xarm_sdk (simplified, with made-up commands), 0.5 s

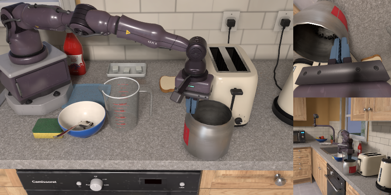R 550 226 129, 2 1 -100, -92 -39 -3, 3. Camera 901 -284 603, -59 56 -59, 69 72 -1
arm.set_servo_cartesian([550.5, 226.4, 129.1, -178.5, -0.1, -66.8])
arm.set_gripper_position(25)

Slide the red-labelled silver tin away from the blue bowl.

arm.set_servo_cartesian([567.8, 235.8, 130.2, -174.1, 0.1, -68.7])
arm.set_gripper_position(0)
